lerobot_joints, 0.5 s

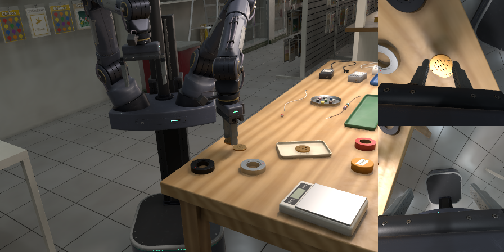R joints -43 34 -10 78 -11 80 37, 445 9 236, 0 0 -100, 0 -100 0, 110. L joints 12 37 11 90 -34 58 -56, 510 267 50, -1 2 -100, -95 -30 0, 44. Torso joints 514. Camera 1509 205 495, -93 -6 -37, -3 100 -9
{"right_j1.pos": -43.2, "right_j2.pos": 33.8, "right_j3.pos": -10.3, "right_j4.pos": 77.8, "right_j5.pos": -11.0, "right_j6.pos": 80.4, "right_j7.pos": 36.9, "right_grip.pos": 100, "left_j1.pos": 12.1, "left_j2.pos": 36.8, "left_j3.pos": 11.3, "left_j4.pos": 90.3, "left_j5.pos": -33.5, "left_j6.pos": 57.6, "left_j7.pos": -56.2, "left_grip.pos": 40, "t1.pos": 513.5}

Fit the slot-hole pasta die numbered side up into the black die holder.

{"right_j1.pos": -43.2, "right_j2.pos": 33.8, "right_j3.pos": -10.3, "right_j4.pos": 77.8, "right_j5.pos": -11.0, "right_j6.pos": 80.4, "right_j7.pos": 36.9, "right_grip.pos": 100, "left_j1.pos": 11.6, "left_j2.pos": 40.6, "left_j3.pos": 15.5, "left_j4.pos": 85.7, "left_j5.pos": -37.1, "left_j6.pos": 60.8, "left_j7.pos": -73.6, "left_grip.pos": 35, "t1.pos": 513.5}
